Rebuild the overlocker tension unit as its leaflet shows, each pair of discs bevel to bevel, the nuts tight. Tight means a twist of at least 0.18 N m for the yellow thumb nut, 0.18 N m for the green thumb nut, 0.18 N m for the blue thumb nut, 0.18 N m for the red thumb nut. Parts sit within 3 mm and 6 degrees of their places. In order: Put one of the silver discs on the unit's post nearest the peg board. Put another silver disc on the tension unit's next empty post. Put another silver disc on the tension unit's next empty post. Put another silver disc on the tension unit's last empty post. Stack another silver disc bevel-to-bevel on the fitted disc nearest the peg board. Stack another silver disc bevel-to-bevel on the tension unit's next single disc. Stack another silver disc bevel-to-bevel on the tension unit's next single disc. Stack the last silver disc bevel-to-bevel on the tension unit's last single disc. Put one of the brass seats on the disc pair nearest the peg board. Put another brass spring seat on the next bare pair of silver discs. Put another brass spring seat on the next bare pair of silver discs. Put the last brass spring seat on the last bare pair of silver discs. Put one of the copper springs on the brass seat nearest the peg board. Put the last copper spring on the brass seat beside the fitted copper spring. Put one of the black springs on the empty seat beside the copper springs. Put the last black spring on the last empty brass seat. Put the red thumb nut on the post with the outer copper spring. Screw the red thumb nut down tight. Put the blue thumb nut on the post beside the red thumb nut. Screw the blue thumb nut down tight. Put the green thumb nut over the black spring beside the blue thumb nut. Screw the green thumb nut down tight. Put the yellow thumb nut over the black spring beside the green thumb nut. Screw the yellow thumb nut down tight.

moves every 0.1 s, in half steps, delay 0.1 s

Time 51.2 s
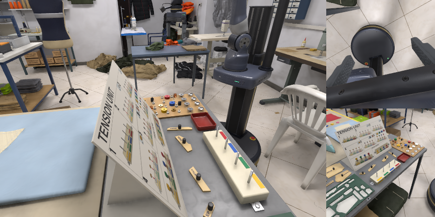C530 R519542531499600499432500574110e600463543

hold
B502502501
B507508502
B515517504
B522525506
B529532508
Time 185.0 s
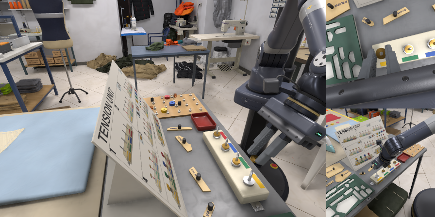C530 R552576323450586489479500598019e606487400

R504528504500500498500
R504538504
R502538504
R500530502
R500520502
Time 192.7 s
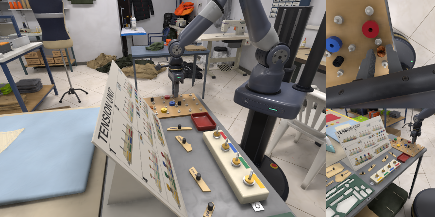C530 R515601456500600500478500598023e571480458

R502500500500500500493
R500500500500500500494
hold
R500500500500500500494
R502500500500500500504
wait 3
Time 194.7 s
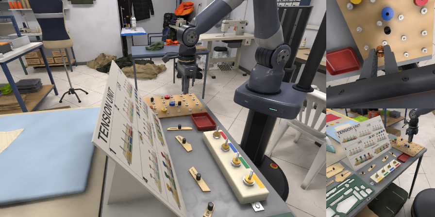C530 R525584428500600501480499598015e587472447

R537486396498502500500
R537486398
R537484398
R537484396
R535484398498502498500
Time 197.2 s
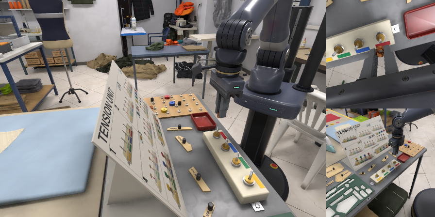C530 R545577370500600500482500598015e594476424

R500542502
R502542502
R502538502
R500536502
R500530502
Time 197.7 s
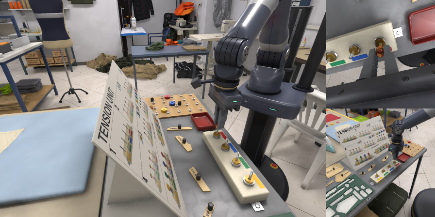C530 R546588370500600500482500598015e591479420

R500520502
R502508502
hold
R500500502
R500500502
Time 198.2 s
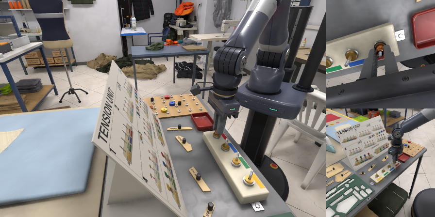C530 R546592370500600500482500598015e589481418

hold
R500500502500500500510
R500500502500500500509
hold
hold
hold
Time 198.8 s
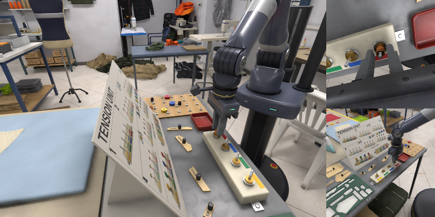C530 R545593370500600500482500598024e589481418

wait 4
R502482502
R500462504
R492440510498502500500
R484434522500504500500
R466460548500504500500
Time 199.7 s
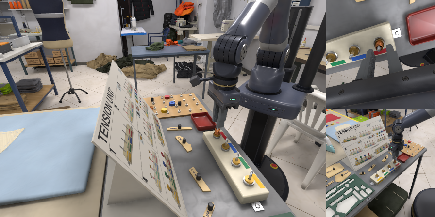C530 R544583371500600499483501599024e591478421

R447496571500506500500
R437518583500506500500
R437522583500506500500
R439524583500506500500
R439524583500506500500
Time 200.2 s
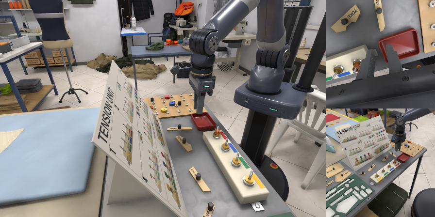C530 R530584390500600499488501599024e586477430

R439522583502506500500
R437522583502506502500
R439524581500506502500
R437522579500506500500
R431520571500506500500
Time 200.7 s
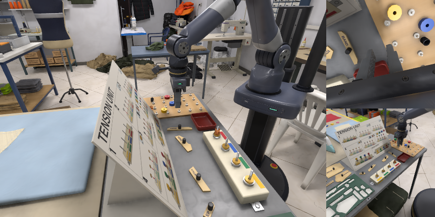C530 R513591412500600499494501600024e575480438

R423518561500506500500
R424514541500506502500
R430510523502506502500
R444504511
R456502506500502500500
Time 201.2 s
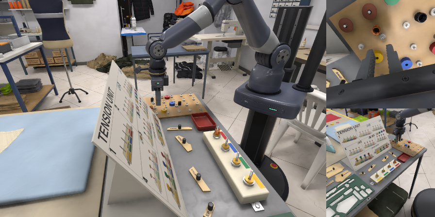C530 R493595424500600500499500600024e563490443

R468500502
R478500500500502502500
R486500500
R492498502
R498498502500500500500
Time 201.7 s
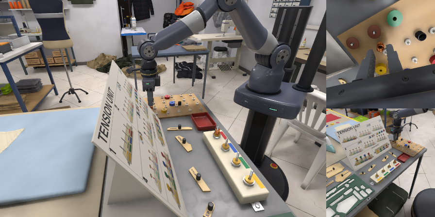C530 R486595425500600500500500600024e558496443

hold
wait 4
R502498498
hold
hold
hold
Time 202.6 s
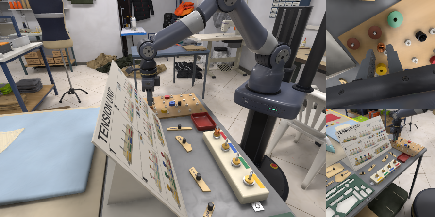C530 R486595424500600500500500600024e557496443

R502508500
R502518500
R502524502
R502522502
R502516502
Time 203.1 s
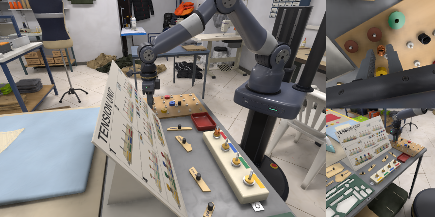C530 R486599425500600500500500600024e556497442

R502508500
hold
R502500500
R502500500500500500493
hold
hold
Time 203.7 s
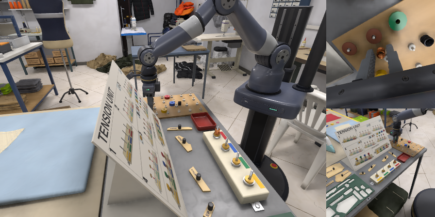C530 R486601424500600500500500600023e555498442

R500498502500500500493
hold
hold
R502498500
R502498500500500500495
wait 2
R502480500
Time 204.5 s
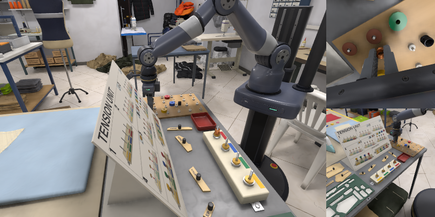C530 R486601424500600500500500600014e555499442

R504460500
R514440496
R528434486500496500500
R556448469500494500500
R583470451500494500500
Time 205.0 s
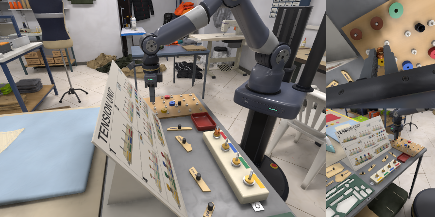C530 R490589422500600500499500600014e561492443

R587480435500494500500
R581480423500494500500
R573480415500494500500
R567480411498494498500
R565480409498494498500
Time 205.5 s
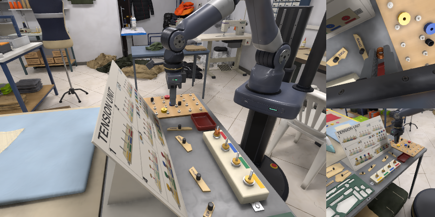C530 R511583402499600500493500600014e575482436

R565480409500494500500
R565480409500494500500
R565480411498494500500
R565482411498494500500
R565486415500494498500
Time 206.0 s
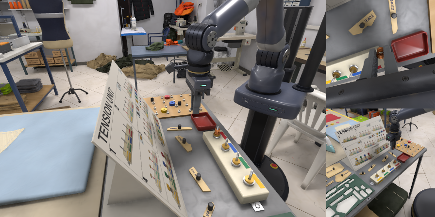C530 R529578377500600500487500599014e584479426

R565490423500496498500
R559492433498496500500
R549494447498496500500
R538496460500496500500
R526498472
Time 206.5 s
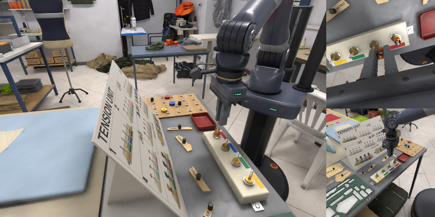C530 R544576358500600500483500599014e591480418

R518498480
R512498488
R506498496
R502498500498498500500
hold
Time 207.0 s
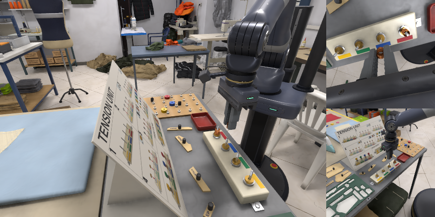C530 R548576354500600500483500598014e593481415

hold
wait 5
R500510504
R502524504
R502536504
R502540502
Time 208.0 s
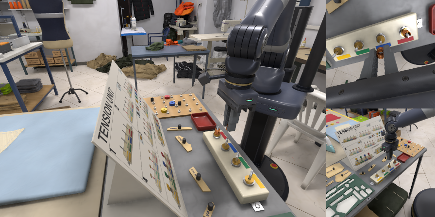C530 R548579354500600499482501598014e592481415

R502542502
R502538502
R502536502
R500530502
R500518502
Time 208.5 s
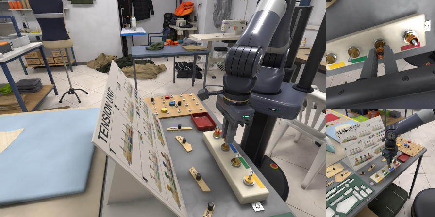C530 R548590354500600500482500598014e590485411

R500508504
hold
R500500502
hold
hold
R500498502500500500510
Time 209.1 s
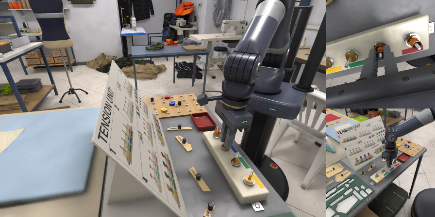C530 R548593354500600499482501598014e589486410

hold
hold
hold
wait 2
R502482502
R500462504
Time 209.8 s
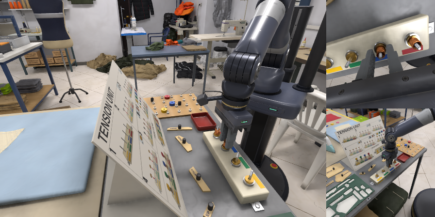C530 R548593354500600500482500598024e589486410

R496438512
R492426526500498500500
R481448558500496500500
R469482588500496500500
R465502602500496498500
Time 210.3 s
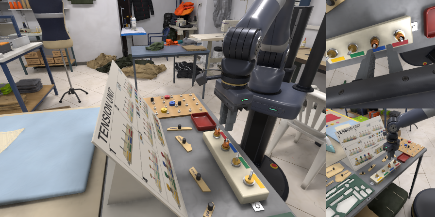C530 R546579360500600499480501598024e592480418

R467506602500494498500
R465512600500494500500
R465518602502496502500
R467522600502496500500
R467524598500494500500
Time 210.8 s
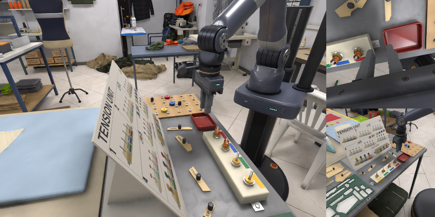C530 R536582387500600499476501597024e590475431

R465526600500494500500
R467526598
R467526596502496500500
R467524594502494502500
R471522586
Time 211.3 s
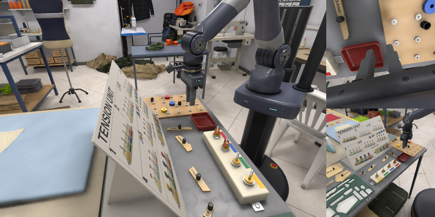C530 R527589414501600499472501596024e584475441

R475520574500496500500
R481516558
R486512544
R490508532
R494504522500498502500
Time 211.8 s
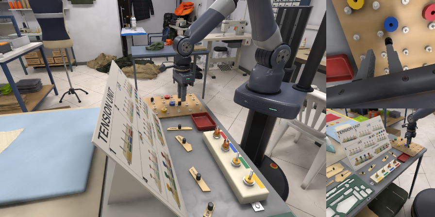C530 R520594432501600499469501595024e578476448

R496502514
R498502508
hold
hold
hold
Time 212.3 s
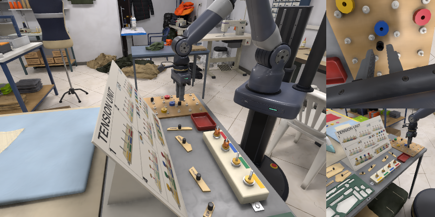C530 R519595435500600499468501595024e577477449

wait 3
R502500500
hold
hold
R502508500
R502518498
R500522500
R500522500
R502516500
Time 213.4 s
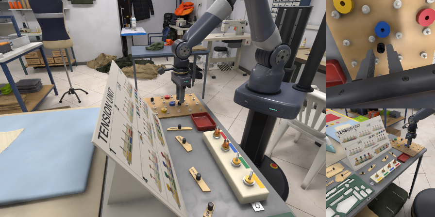C530 R519598435500600499468501595024e575478448

R502510500
hold
hold
R500498502500500500493
hold
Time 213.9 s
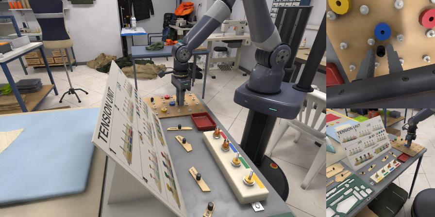C530 R519601435500600499468501595024e574479448

R500500500500500500493
R502500500500500500493
hold
hold
R500498500500500500495
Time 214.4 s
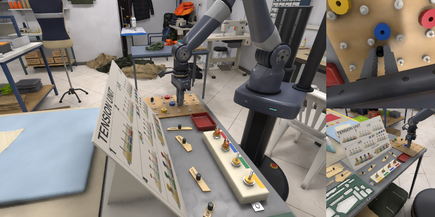C530 R519601435500600499468501595014e573479448

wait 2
R502500500
hold
R502496502
R500482502
R500464500
R504444490
R510436476500502500500
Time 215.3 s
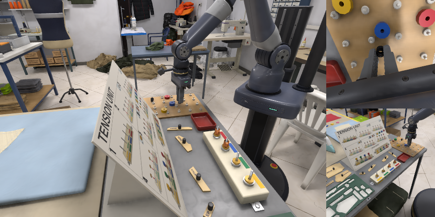C530 R519597435500600499468501595014e576478449

R519448446500504500500
R527464418500504498500
R533474402500504498500
R535478400500504500500
R535478398500504500500
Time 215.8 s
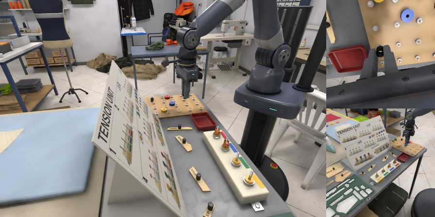C530 R525585419500600500471500596014e585473443

R533478400498504500500
R533480400498504500500
R533480398500504500500
R535482398500506500500
R535484400
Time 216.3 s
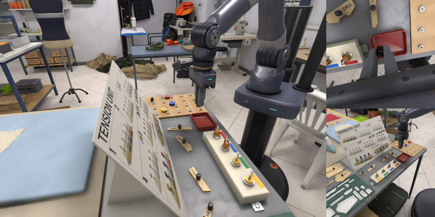C530 R534579391500600500475500597014e590474433

R535488398498504500500
R535492396498504500500
R533496398498504500500
R533496400498504500500
R531496408500504500500
